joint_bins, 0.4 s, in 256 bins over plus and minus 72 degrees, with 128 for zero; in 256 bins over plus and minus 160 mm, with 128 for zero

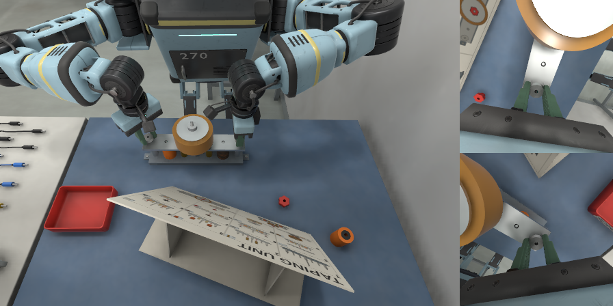R joints 123 47 -87 122 96 -94 -148, 422 -189 110, 0 -1 -100, 68 -73 1, 25. L joints 142 25 -109 110 108 -75 168, 441 74 108, 0 0 -100, -100 2 0, 25. Torso joints 389. Base. Camera 837 -9 652, -53 8 -84, 9 100 4

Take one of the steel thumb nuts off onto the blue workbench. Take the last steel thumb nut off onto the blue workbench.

129 128 129 127 130 127 128 0 129 129 129 128 129 127 127 0 128 128 128 128
